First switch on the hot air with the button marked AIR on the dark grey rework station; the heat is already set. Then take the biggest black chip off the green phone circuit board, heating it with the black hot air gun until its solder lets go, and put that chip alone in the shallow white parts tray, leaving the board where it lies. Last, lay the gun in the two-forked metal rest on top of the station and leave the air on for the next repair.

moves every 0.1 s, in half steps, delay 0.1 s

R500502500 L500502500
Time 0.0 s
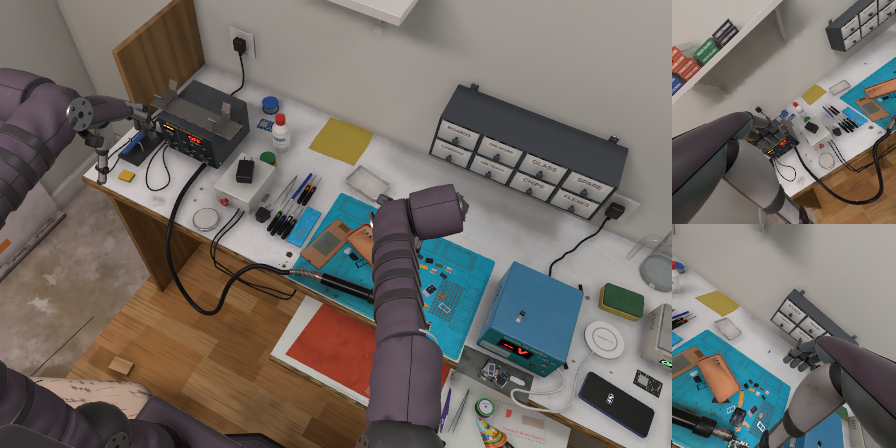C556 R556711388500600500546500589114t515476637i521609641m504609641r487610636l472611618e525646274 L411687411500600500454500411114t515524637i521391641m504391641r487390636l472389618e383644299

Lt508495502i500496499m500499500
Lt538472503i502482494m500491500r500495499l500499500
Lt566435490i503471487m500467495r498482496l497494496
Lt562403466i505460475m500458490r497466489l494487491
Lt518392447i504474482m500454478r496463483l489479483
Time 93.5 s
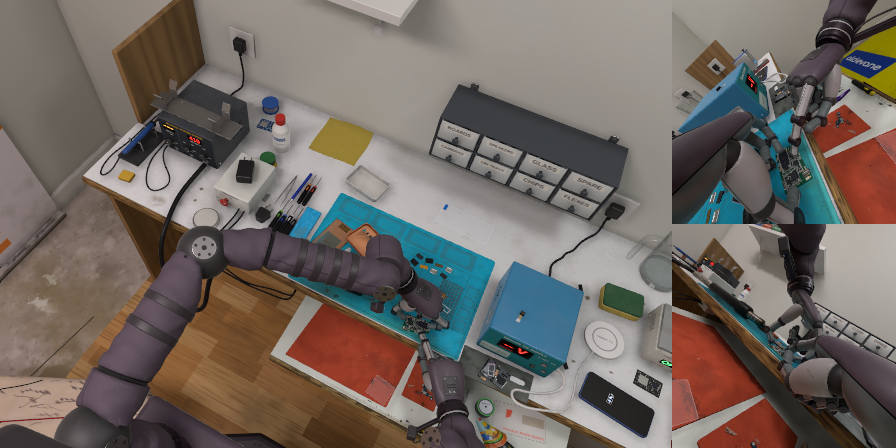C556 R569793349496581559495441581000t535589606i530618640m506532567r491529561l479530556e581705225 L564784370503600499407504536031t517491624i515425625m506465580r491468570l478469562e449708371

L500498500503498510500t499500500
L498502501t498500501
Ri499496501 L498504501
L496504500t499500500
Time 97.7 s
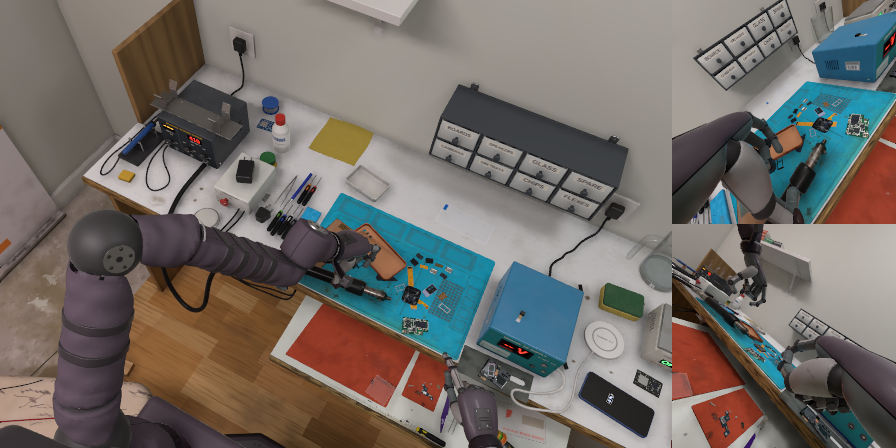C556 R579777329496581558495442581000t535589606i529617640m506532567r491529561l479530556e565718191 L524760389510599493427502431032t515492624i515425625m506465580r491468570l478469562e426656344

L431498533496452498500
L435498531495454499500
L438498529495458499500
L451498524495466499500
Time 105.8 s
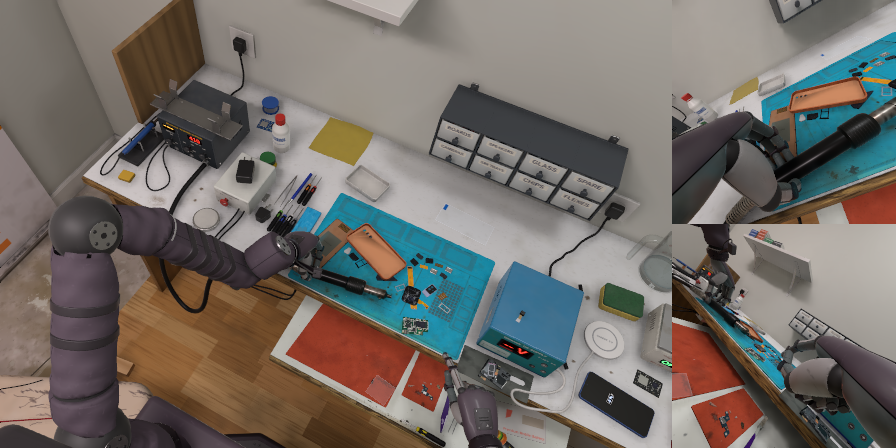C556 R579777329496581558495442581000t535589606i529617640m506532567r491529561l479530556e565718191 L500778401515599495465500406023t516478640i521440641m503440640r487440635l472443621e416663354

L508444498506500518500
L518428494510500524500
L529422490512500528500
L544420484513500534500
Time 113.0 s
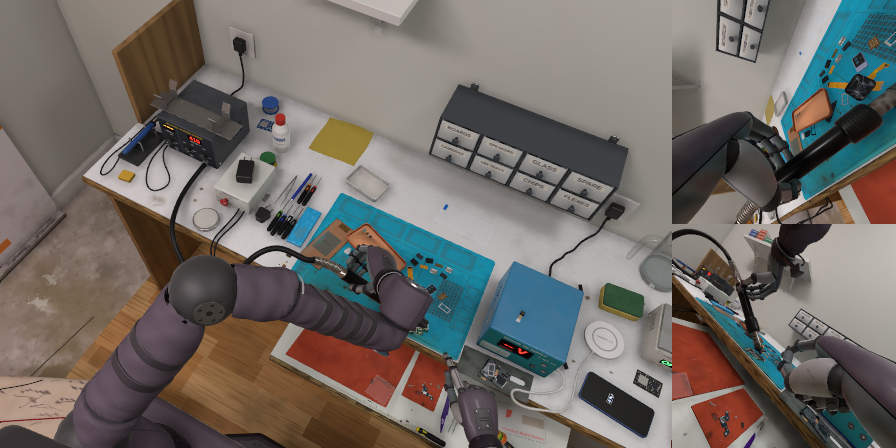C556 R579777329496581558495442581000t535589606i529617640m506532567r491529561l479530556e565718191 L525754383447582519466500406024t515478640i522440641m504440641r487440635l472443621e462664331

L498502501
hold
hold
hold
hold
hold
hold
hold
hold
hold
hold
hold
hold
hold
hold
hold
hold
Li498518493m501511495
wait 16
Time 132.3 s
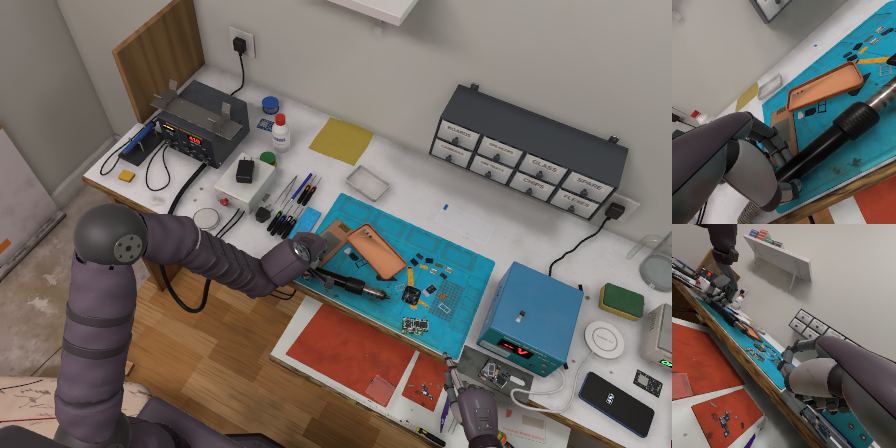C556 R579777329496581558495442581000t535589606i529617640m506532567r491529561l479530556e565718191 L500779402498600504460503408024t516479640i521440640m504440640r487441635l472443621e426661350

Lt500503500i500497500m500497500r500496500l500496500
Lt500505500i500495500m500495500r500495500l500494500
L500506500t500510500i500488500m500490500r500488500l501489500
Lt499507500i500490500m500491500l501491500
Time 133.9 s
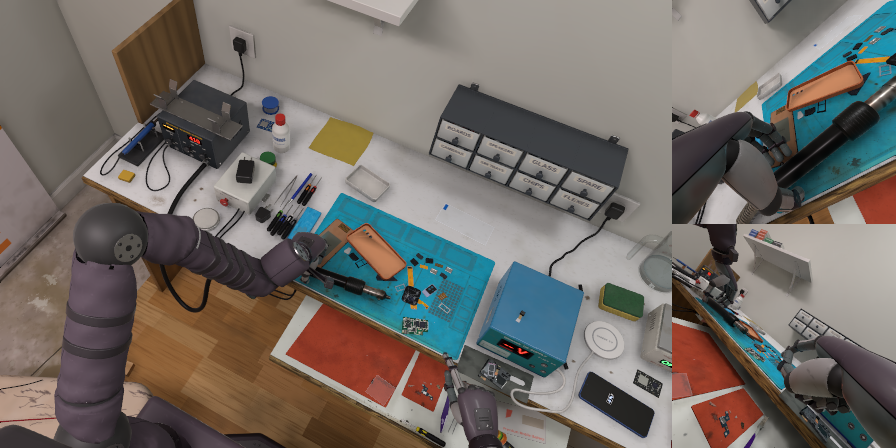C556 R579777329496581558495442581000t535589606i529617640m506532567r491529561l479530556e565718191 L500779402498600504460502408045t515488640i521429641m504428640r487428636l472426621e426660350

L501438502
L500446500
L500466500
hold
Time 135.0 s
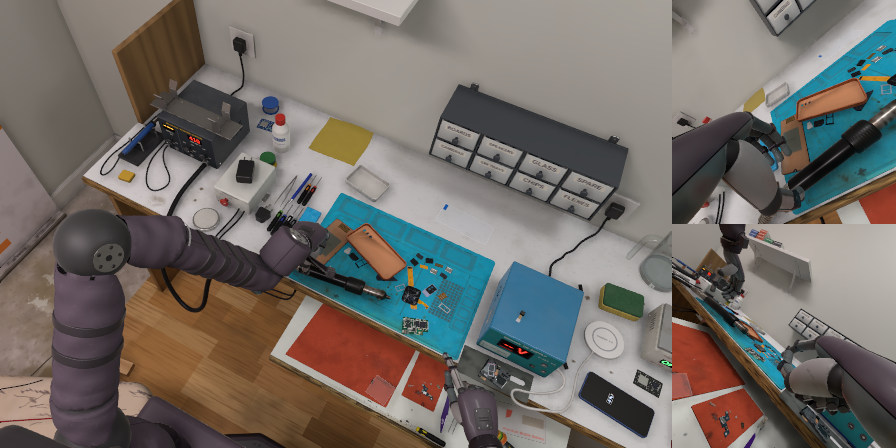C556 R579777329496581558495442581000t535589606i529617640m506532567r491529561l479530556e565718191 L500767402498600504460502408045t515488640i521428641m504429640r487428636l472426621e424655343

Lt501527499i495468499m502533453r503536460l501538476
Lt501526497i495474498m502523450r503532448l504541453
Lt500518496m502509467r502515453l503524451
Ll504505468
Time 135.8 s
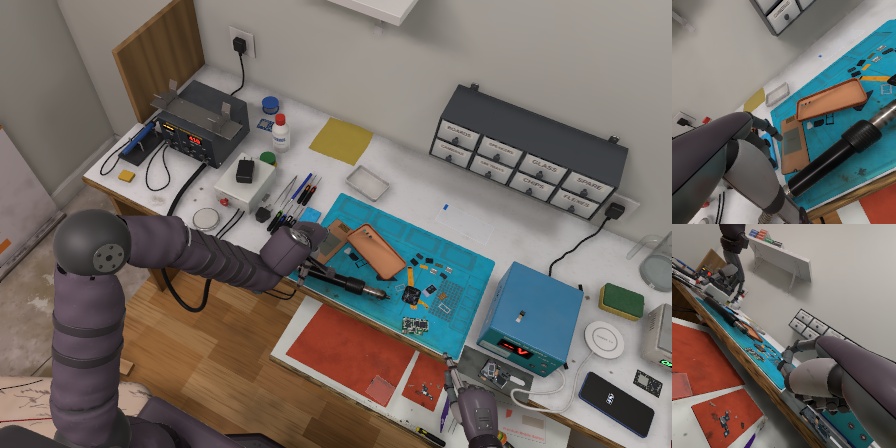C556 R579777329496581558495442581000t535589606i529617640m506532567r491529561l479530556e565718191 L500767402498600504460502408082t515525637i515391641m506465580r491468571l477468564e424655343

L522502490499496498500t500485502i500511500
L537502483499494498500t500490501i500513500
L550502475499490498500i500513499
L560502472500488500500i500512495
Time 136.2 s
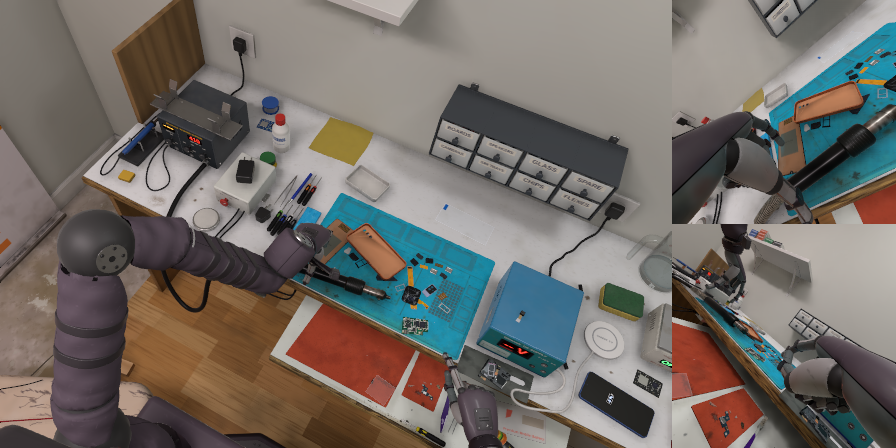C556 R579777329496581558495442581000t535589606i529617640m506532567r491529561l479530556e565718191 L503767400498600503462502408060t515510641i515406641m506465580r491468570l478468563e425655343

L567502468500488500500t500496498i500512486
L569502467500488500500t500492496i500512484
L569502467500488500500t500490491i500511488
L569502464499488498500t500489485i500511495
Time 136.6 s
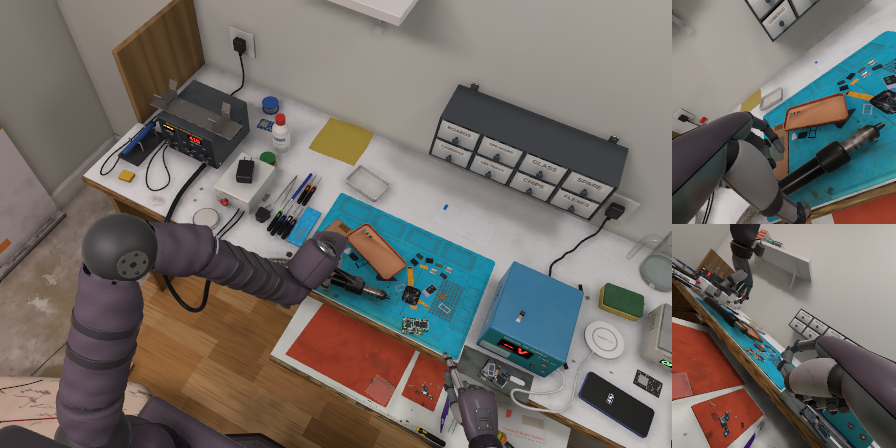C556 R579777329496581558495442581000t535589606i529617640m506532567r491529561l479530556e565718191 L513767395498600503468502405043t515503639i515425627m506465580r491468570l478468563e434657343

L569502464499486498500t499490485i500510499
L569502467499486498500t499487490
L570500466500486500500t500490496i501505500
L569502467500488500500t501488499i500504500
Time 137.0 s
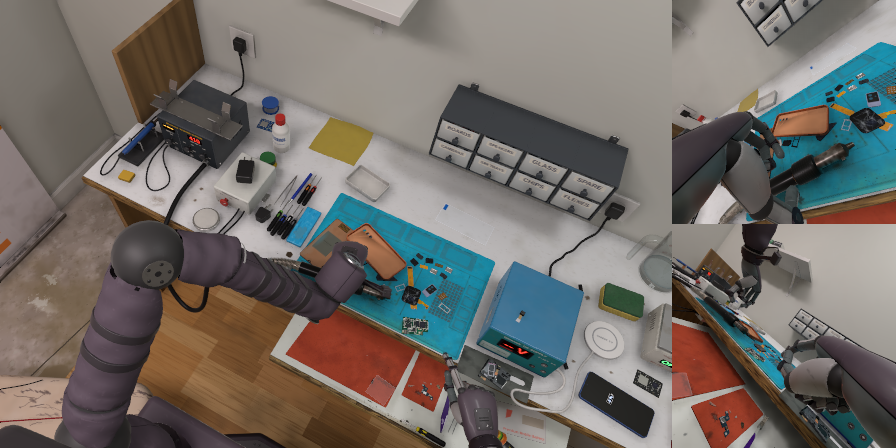C556 R579777329496581558495442581000t535589606i529617640m506532567r491529561l479530556e565718191 L525767389499600502476502403023t515488622i516437623m506465580r491468570l478468563e443660342

L569502467500488500500t501500500i500502499
L569502467499488498500t500496499i501507497m500500497r500499497l500500498
L570502466499488498500t500501500i500501500m500500501r500499500l500501500
L569502467499486498500t500497500m500500501r500500501
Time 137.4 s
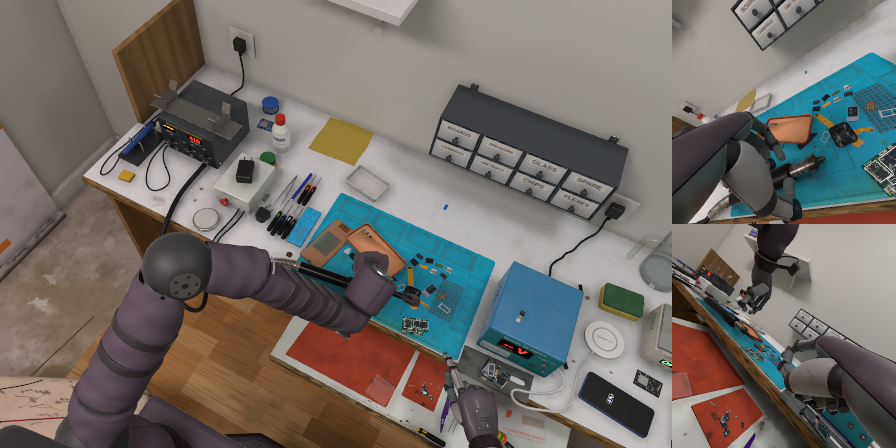C556 R579777329496581558495442581000t535589606i529617640m506532567r491529561l479530556e565718191 L537767383499600502483501401014t515481622i516440622m506465579r491468569l478468562e453664339

L566504466500488500500t501497500l500500501
L562506468500488500500t500494499i501506498m500500499r500500499l500499499
L556508472500490500500t500497500i500501500m500500501r501500500l500499500
L550512478499492498500i500499500m500500501r500500501
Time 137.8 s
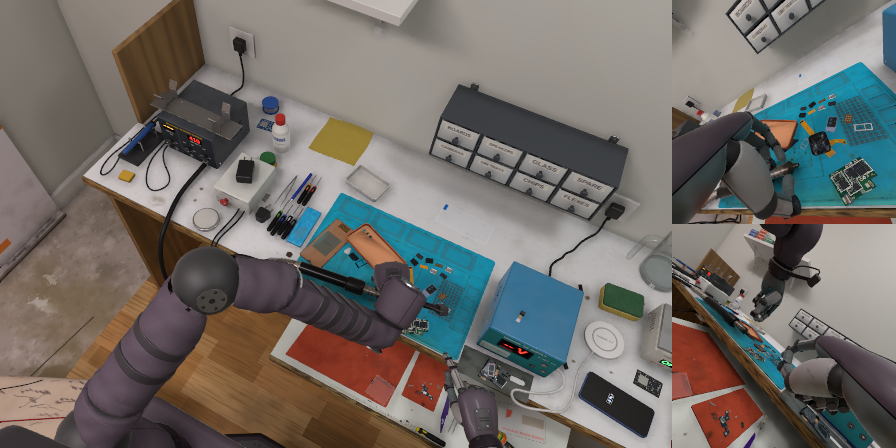C556 R579777329496581558495442581000t535589606i529617640m506532567r491529561l479530556e565718191 L548767377499600501490501400008t516476621i516441622m507465579r491468570l478468562e463669337

L543514482499492498500r500500501
L540518481499494498500
L538518482500494500500
L537518483500494500500
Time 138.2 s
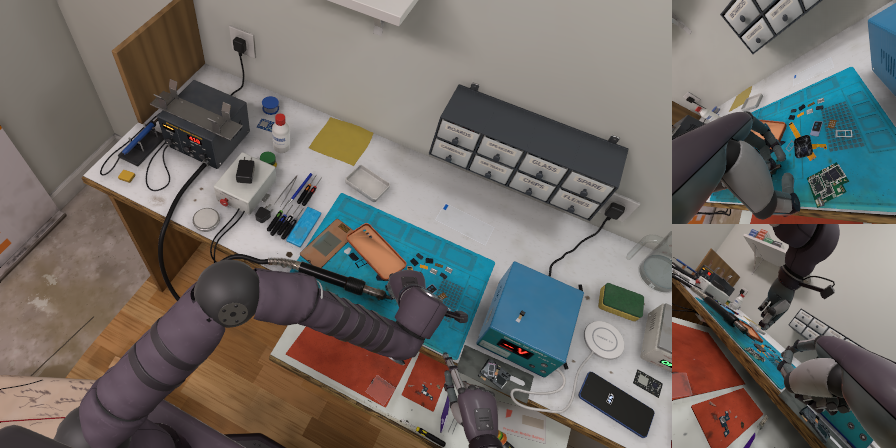C556 R579777329496581558495442581000t535589606i529617640m506532567r491529561l479530556e565718191 L557769374500600501495501400007t516475622i516440623m507465580r491468570l478468562e470674334

L536518486500494500500
L535518484499494498500
L531520486
L524520490500496500500
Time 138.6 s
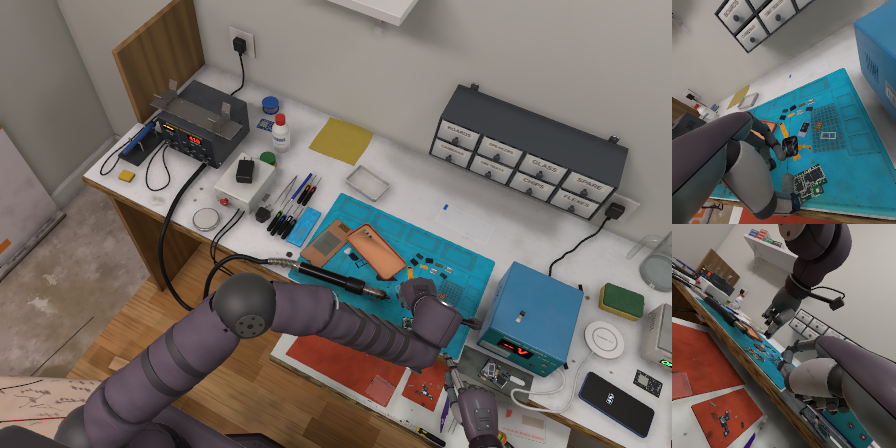C556 R579777329496581558495442581000t535589606i529617640m506532567r491529561l479530556e565718191 L563772371500600500499500400007t516475622i516440623m507465580r491468570l478468562e476679332

L517520493
L510520497500498500500
L502522499
L500522500
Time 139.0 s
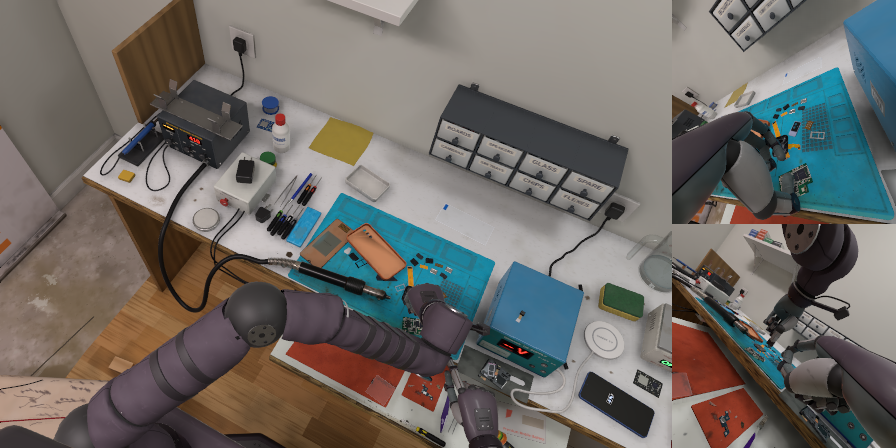C556 R579777329496581558495442581000t535589606i529617640m506532567r491529561l479530556e565718191 L566775369499600500500500400007t516475622i516440623m507465580r491468570l478468562e479683331

L498522501
L498522501
L498522501
L498520501
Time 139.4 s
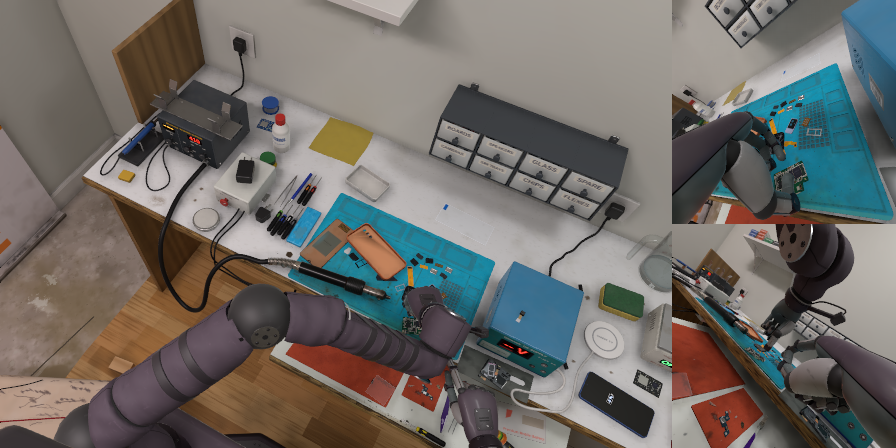C556 R579777329496581558495442581000t535589606i529617640m506532567r491529561l479530556e565718191 L567778369500600500501500400007t516475622i516440623m507465580r491468570l478468562e480684331

L498518501
L498514501
hold
hold
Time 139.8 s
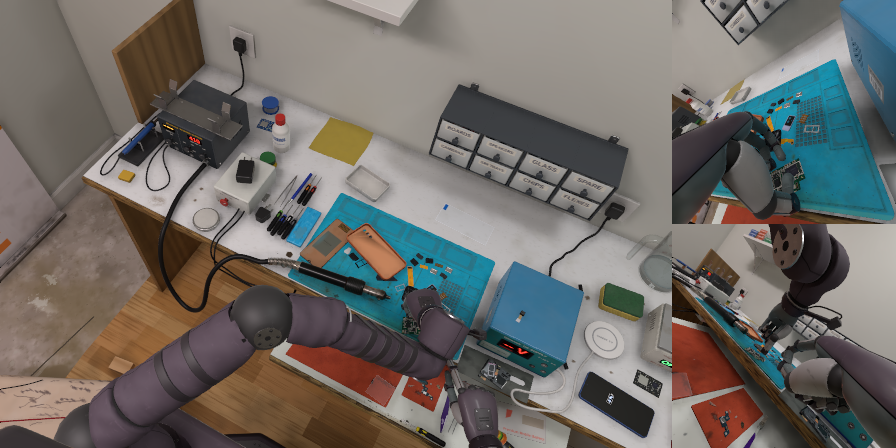C556 R579777329496581558495442581000t535589606i529617640m506532567r491529561l479530556e565718191 L567781369500600500501500400007t516475622i516440623m507465580r491468570l478468562e481686331

hold
L499508503
L499514503
L499520503
L499520503
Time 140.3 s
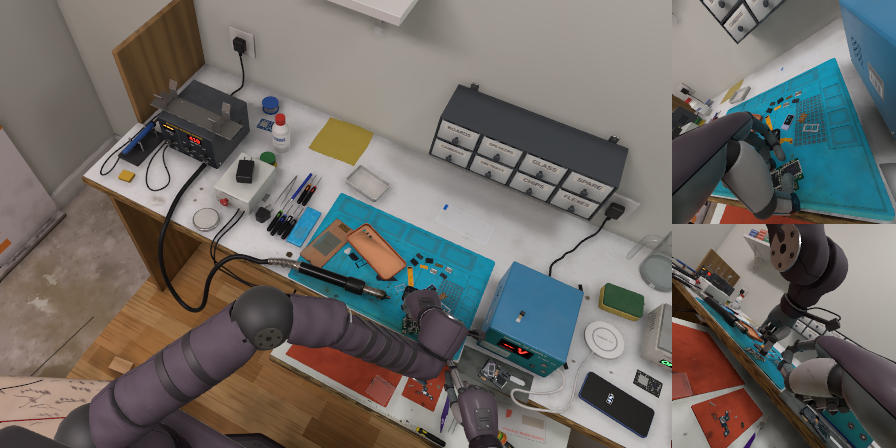C556 R579777329496581558495442581000t535589606i529617640m506532567r491529561l479530556e565718191 L567782369500600500501500400007t516475622i516440623m507465580r491468570l478468562e481686331

L498518501
L498516501
hold
hold
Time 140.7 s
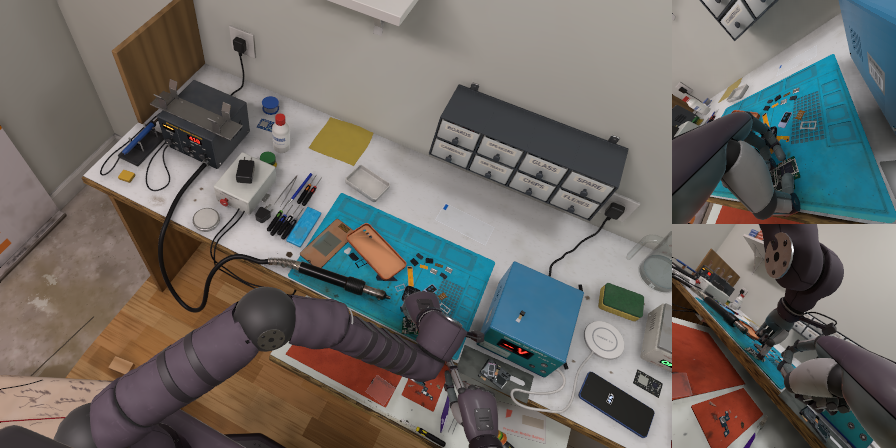C556 R579777329496581558495442581000t535589606i529617640m506532567r491529561l479530556e565718191 L567785369500600500501500400007t516475622i516440623m507465580r491468570l478468562e482688331

hold
Lt501495500i500504500
hold
Li500504500
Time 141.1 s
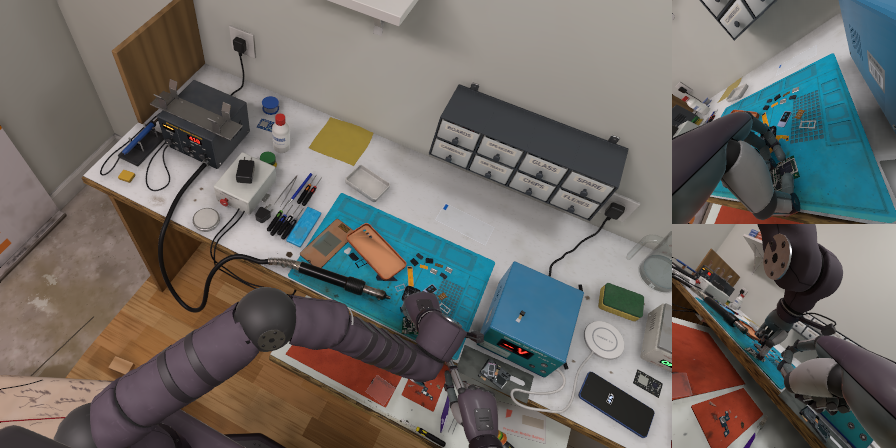C556 R579777329496581558495442581000t535589606i529617640m506532567r491529561l479530556e565718191 L567785369500600500501500400007t516474621i516441622m507465580r491468570l478468562e482688331

Li500504501
Li500504500
Lt500503500i500501500
Lt500500499i500502499m500500498r500500498l500500499
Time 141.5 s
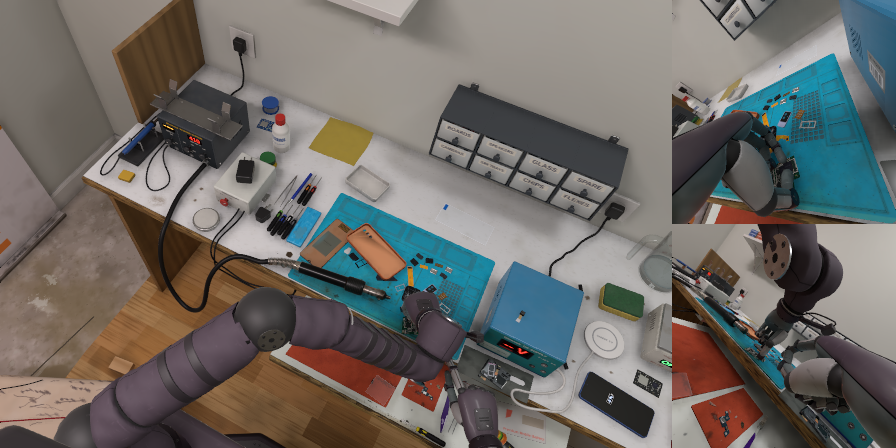C556 R579777329496581558495442581000t535589606i529617640m506532567r491529561l479530556e565718191 L567785369500600500501500400000t516470622i517445623m507465580r491468570l478468562e482688331

Lt500498499i500503499m500500496r500500496l500500497
hold
Li500502500m500500496r500500496l500500497
Lt500498500i500502500m500500496r500499496l500499497
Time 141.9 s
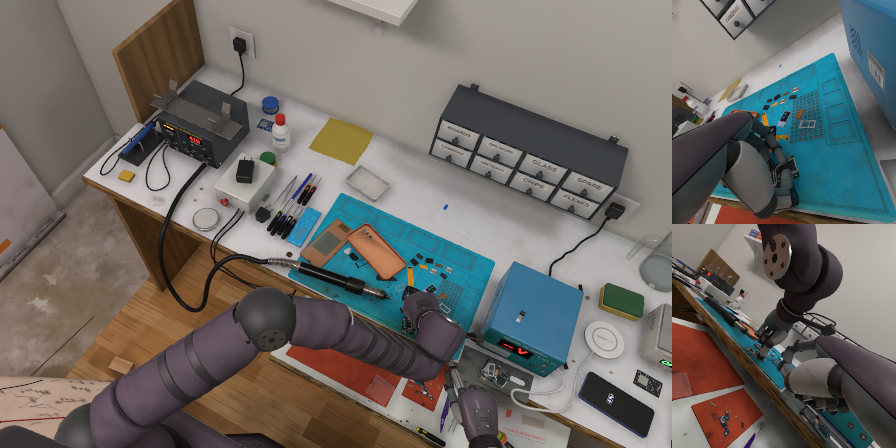C556 R579777329496581558495442581000t535589606i529617640m506532567r491529561l479530556e565718191 L567785369500600500501500400000t516470621i517448621m507465576r491468567l478468560e482688331

Lm500500496l500499497
Lt500498500m500499497r500499497l500499497
Lt500497499i500501500m500499498r500499498l500499498
hold
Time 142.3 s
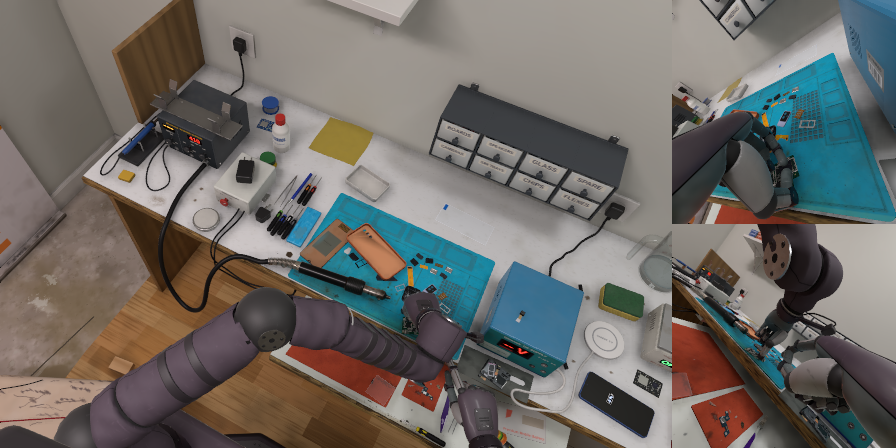C556 R579777329496581558495442581000t535589606i529617640m506532567r491529561l479530556e565718191 L567785369500600500501500400000t516469621i517450621m507465572r491467563l478467556e482688331

Lt501500500i500499501m500500501r500500501l500500501
Lt500504501i499495501m500502504r500501506l500502505
Lt500507502i499492501m500503506r500501507l500502507
Li499492502m500500508r500501507
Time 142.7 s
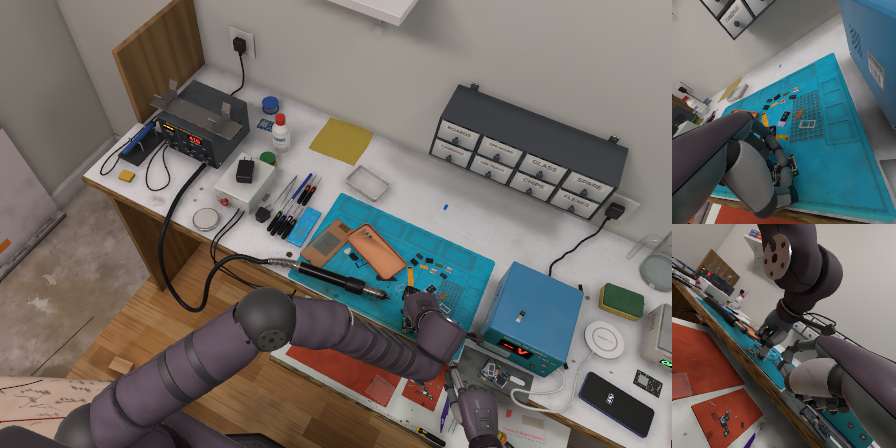C556 R579777329496581558495442581000t535589606i529617640m506532567r491529561l479530556e565718191 L567785369500600500501500400000t517468621i517449621m507465572r491466563l478467557e482688331

Lt499504501i499494502m500498505
Lt500503500i500498500
L498502501500504500500i500499500
L498500501500510500500t500502500
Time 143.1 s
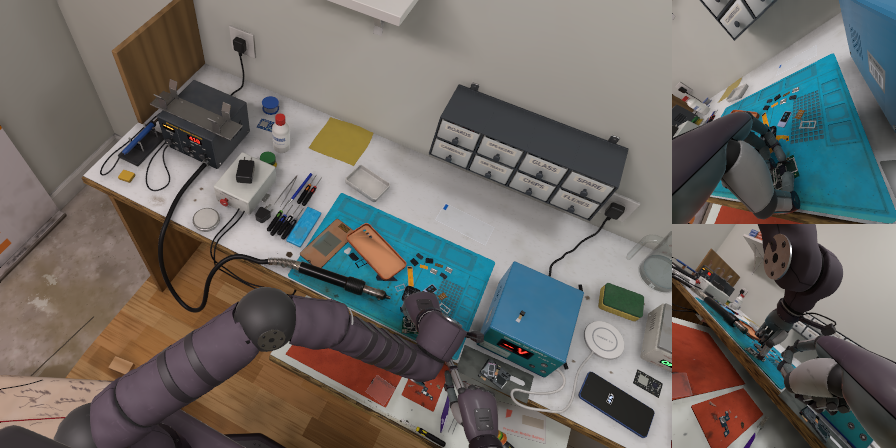C556 R579777329496581558495442581000t535589606i529617640m506532567r491529561l479530556e565718191 L567785369500600500501500400006t516474622i516441623m507465579r491467570l478468562e482688331

L495498503500516500500i499500501
L493498504500518500500t500499500i500501500r500500499e481484516
L493500504499514498500t500495499i500504498m500500498r500500497l500500498
L497504502t500499500i500501500m500500501r500501500l500500501
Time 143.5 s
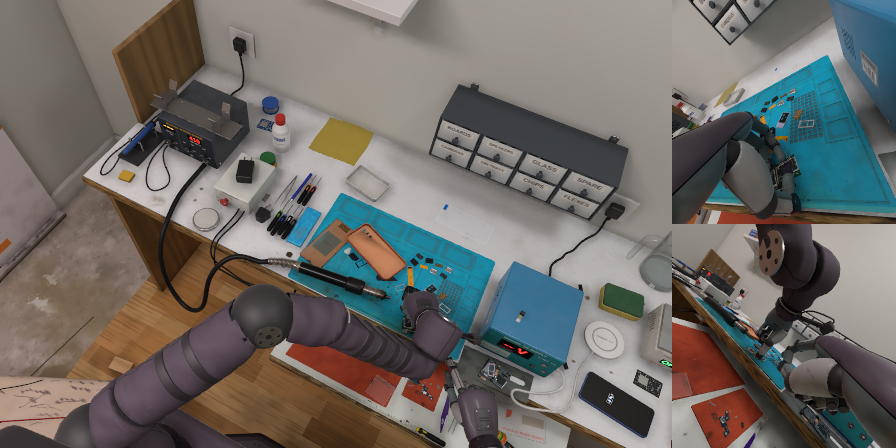C556 R579777329496581558495442581000t535589606i529617640m506532567r491529561l479530556e565718191 L566785369499600500493500400008t516475622i516441623m507465579r491467570l478468562e480686332

L498506501l500500501
L500506500r500500502l500500501
L498506501
hold
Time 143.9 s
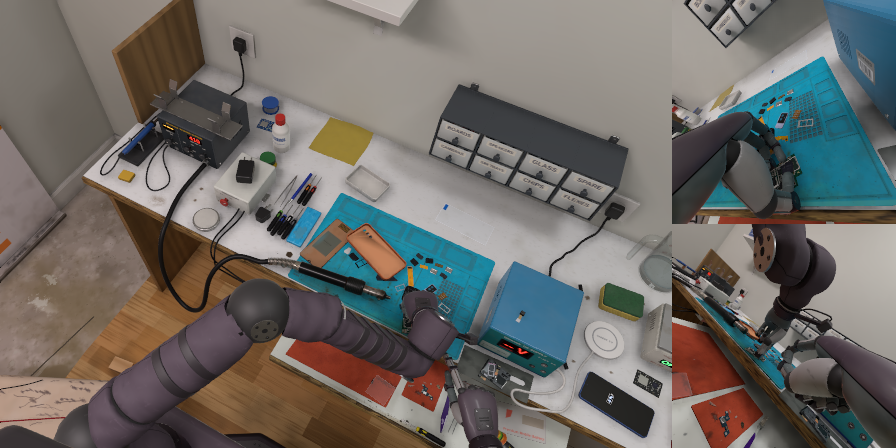C556 R579777329496581558495442581000t535589606i529617640m506532567r491529561l479530556e565718191 L566785369500600500490500400006t516474621i516442623m507465580r491468570l478468563e479685333

L498504501
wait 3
Lt501495501i501505500
Lt501495500
Li500501500
Lt500498500
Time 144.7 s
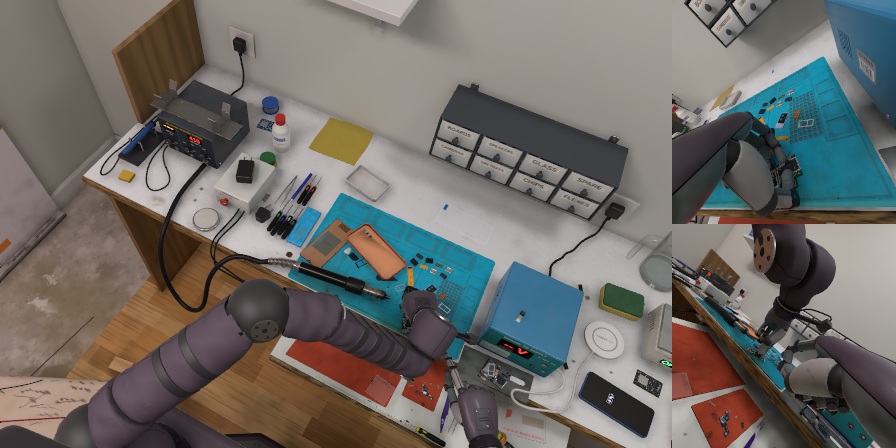C556 R579777329496581558495442581000t535589606i529617640m506532567r491529561l479530556e565718191 L566785370500600500490500400001t517470622i517445623m507465580r491468571l478468563e479685333

Lt499502500i500503499m499500499r500500499
Lt500501499i501505498m500500496r500500496l500500497
hold
Lt500498499m500500496r500500496l500500497
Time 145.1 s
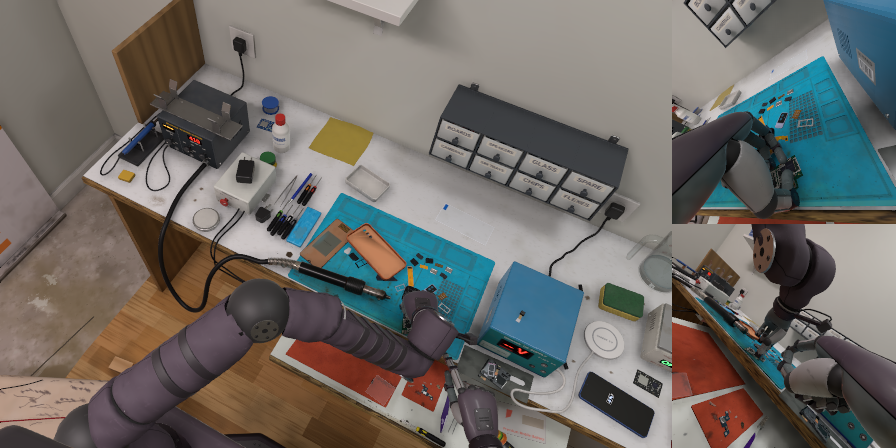C556 R579777329496581558495442581000t535589606i529617640m506532567r491529561l479530556e565718191 L566785370500600500490500400001t517471621i517446623m507465577r491468568l478468561e479685333

Li500503499m500500496r500499496l500499497
Lm500500496l500499497
Lm500500496r500499497l500499497
hold
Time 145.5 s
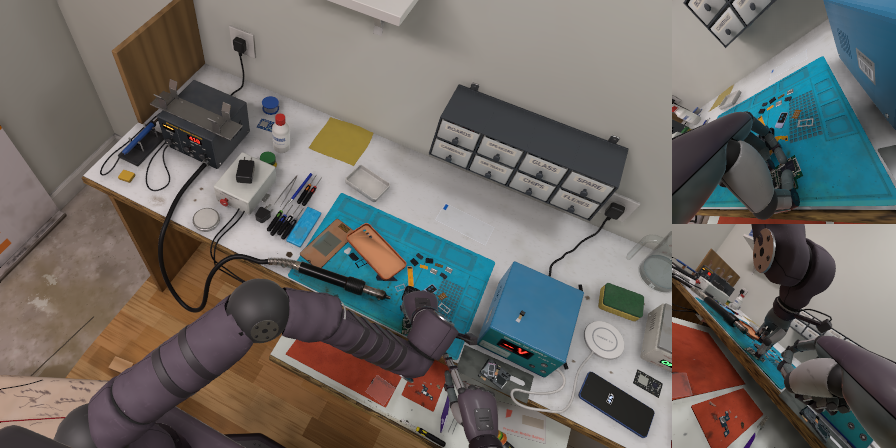C556 R579777329496581558495442581000t535589606i529617640m506532567r491529561l479530556e565718191 L566785369500600500490500400001t517471621i517446623m507465573r491467563l478467557e479685333

Lm500499498r500499498l500499498
hold
L498500501
L498498501
L498492501
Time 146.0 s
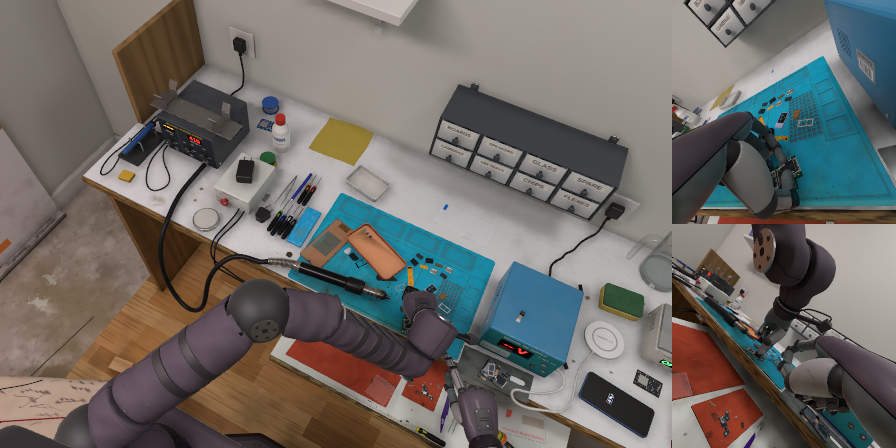C556 R579777329496581558495442581000t535589606i529617640m506532567r491529561l479530556e565718191 L566785369500600500490500400002t517471621i517446623m507464570r491466561l478466555e479685333

L499488503
L501484502
L501482502
L498478501t500499500m500500501r500500501l500500501
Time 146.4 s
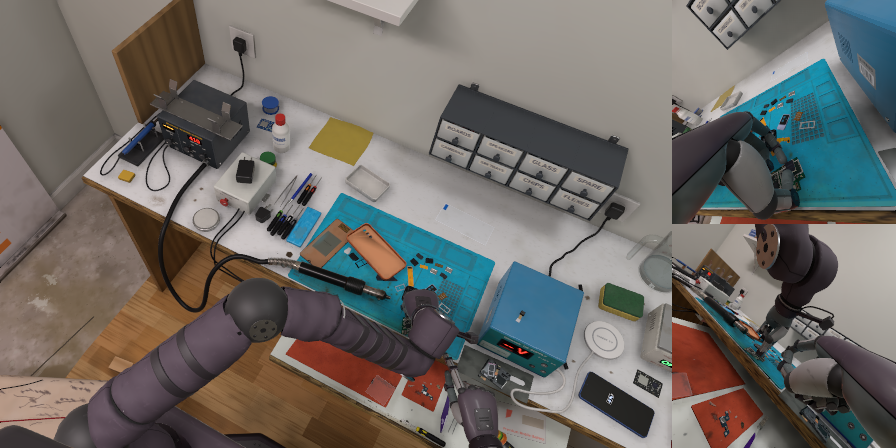C556 R579777329496581558495442581000t535589606i529617640m506532567r491529561l479530556e565718191 L566783370500600500490500400002t517471621i517446623m507464570r491466561l478466555e479684333

L498482501
Lm500501502
Lt500498499r500500501l500500501
hold
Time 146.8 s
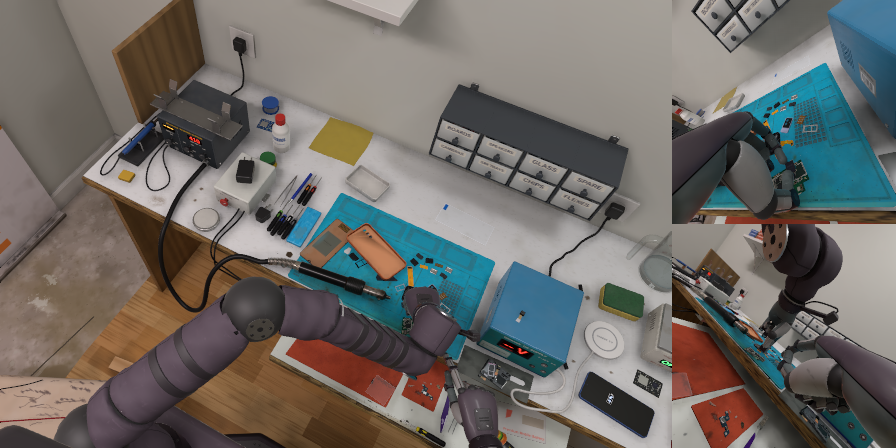C556 R579777329496581558495442581000t535589606i529617640m506532567r491529561l479530556e565718191 L566780370500600500490500400002t517472622i517446623m507464571r491466562l478466556e478683333

hold
L500494504501504502500
L501486509504508502500
L501472518507514505500
